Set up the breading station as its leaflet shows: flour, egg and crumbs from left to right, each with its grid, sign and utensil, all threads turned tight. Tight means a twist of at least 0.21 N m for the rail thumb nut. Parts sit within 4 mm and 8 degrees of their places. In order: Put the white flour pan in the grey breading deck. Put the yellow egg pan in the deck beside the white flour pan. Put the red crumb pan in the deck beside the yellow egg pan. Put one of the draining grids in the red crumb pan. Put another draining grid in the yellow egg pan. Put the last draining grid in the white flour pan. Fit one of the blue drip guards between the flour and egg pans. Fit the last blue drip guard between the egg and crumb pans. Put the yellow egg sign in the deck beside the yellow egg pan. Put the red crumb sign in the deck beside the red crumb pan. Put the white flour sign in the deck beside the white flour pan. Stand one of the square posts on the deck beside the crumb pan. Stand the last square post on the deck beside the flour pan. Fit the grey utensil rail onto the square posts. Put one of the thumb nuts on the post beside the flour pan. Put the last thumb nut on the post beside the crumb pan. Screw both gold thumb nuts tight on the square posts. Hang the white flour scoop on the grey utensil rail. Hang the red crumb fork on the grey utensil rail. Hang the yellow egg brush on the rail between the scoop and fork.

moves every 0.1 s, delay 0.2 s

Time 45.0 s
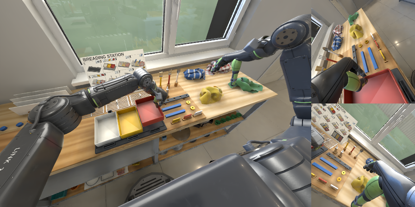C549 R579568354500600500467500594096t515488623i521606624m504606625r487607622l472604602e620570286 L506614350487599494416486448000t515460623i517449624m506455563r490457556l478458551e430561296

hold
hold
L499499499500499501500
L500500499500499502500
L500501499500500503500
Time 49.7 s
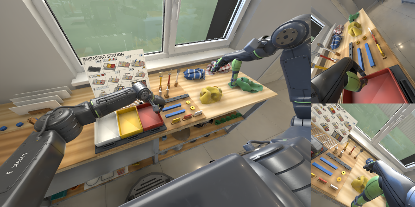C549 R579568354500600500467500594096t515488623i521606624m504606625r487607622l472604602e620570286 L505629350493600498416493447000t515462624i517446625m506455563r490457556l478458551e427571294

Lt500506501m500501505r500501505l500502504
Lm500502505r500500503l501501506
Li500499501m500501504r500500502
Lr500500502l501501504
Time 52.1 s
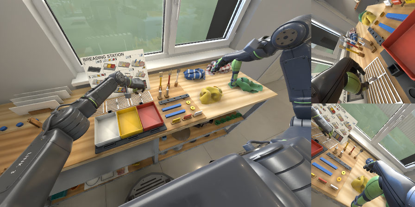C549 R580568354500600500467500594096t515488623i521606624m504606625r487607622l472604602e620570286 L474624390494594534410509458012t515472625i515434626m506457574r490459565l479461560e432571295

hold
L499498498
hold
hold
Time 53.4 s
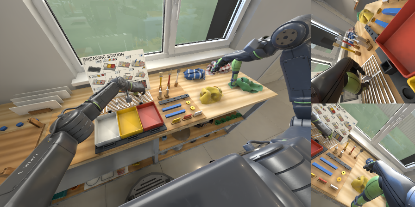C549 R580568354500600500467500594096t515488623i521606624m504606625r487607622l472604602e620570286 L474631390493593535410509458012t515472625i515434626m506457574r490459565l479461560e435574294

hold
hold
hold
Lt500494500i500507500
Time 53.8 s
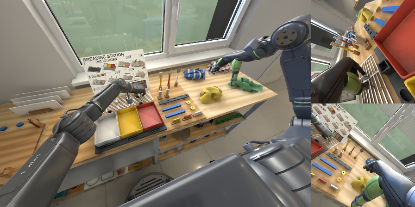C549 R579568354500600500467500594096t515488623i521606624m504606625r487607622l472604602e620570286 L474633390493593535410509458012t515472625i515434626m506457574r490459565l479461560e436575294

hold
Lt500495500i501507500
Lt500495500i501507500
Lt500495500i501507500
Lt500495500i501507499
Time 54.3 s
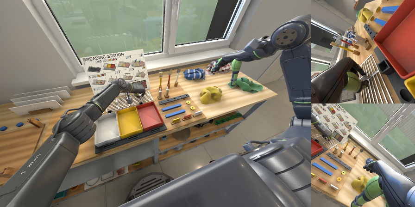C549 R579568354500600500467500594096t515488623i521606624m504606625r487607622l472604602e620570286 L474633390493593535410509458003t515467625i516441626m506457574r490459565l479461560e436575294

Lt500495500i500503499
Lt500493498i501509497
Lt502479491i504523490m500500498r500500498l500500498
Lt505465482i507533481m500500497r500500497l501500497
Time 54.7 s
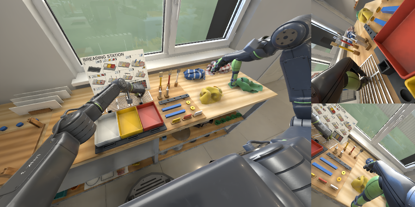C549 R579568354500600500467500594096t515488623i521606624m504606625r487607622l472604602e620570286 L474633390493593535410509458000t515462625i516447626m506457574r490459565l479461560e436575294

L499493498500499500500t506461477i508536477m500500497r500500497
L499484498500497500500t506461478i508537477m500500497r500500497l501499497
L500475498501491500500m500500497r500500497
L502471496501485500500m500500497r500500497l500500498e475479500
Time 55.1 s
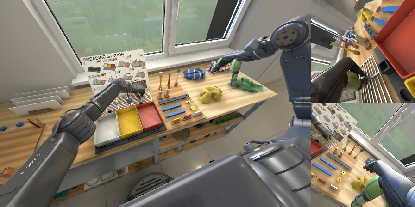C549 R579568354500600500467500594096t515488623i521606624m504606625r487607622l472604602e620570286 L474633390493594535410509457000t515461624i517449625m506456571r490459563l479461557e435575294

L503471492500481500500i508538476m500500497r500500497l500500498e478474501
L504472488500479500500e484478501
L506473486500479499500t507463479m500500497r500499498l500499498e490483500
L508474481500477499500e494485500
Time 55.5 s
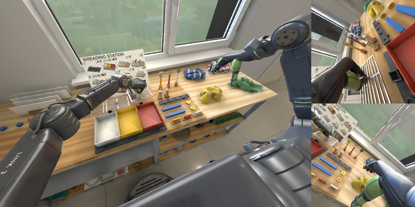C549 R580568354500600500467500594096t515488623i521606624m504606625r487607622l472604602e620570286 L474621389486593534420509441000t514460624i517449626m506456567r490459559l479460554e425567294

L510477475501475500500e499486502
L513481471501475500500m500499498r499499499l500499499
L514487468501474499500
L515492466501474499500
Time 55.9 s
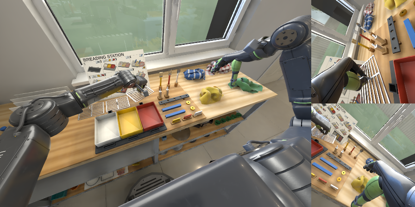C549 R580568354500600500467500594096t515488623i521606624m504606625r487607622l472604602e620571286 L478611380476593528444510418000t514460624i517449626m506456564r490459557l479459552e421560294

L515497466500474500500
L514499466500474500500
L515501465500474500500e528502506
L514504466499475500500e533505506
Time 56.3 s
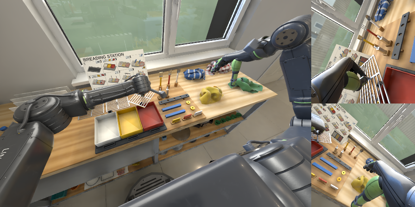C549 R580568354500600500467500594096t515488623i521606624m504606625r487607622l472604602e620570286 L483608367468593519478513403000t514460624i517449626m506455563r490458557l478458551e425559295

L513507467499475500500e533508504
L512510472499477499500
L510514477499480500500
L506513485499485500500
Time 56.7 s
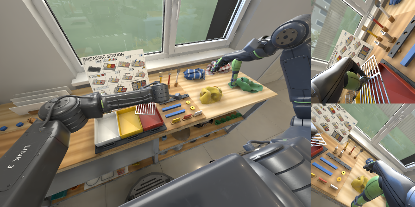C549 R579568354500600500467500594096t515488623i521606624m504606625r487607622l472604602e619570286 L489609352465593508516514402000t514460624i517449626m506455563r490458557l478458551e437561297

L502510492500491500500
L500507496500494500500
L500504497499496500500
L500502498499498500500t508463479i508537477r500499499l500500499
